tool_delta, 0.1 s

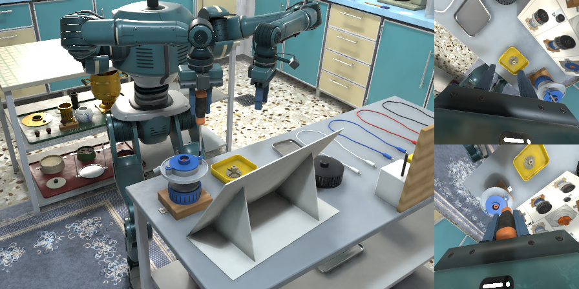R -34 524 1057, 0 100 0, 98 0 21, 29. L 148 570 1206, -1 100 -1, -38 -1 -93, 47. Base. Camera 822, 1 51 86, 100 -2 0

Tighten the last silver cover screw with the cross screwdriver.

R500498500500500440471 L500500500 B500500500
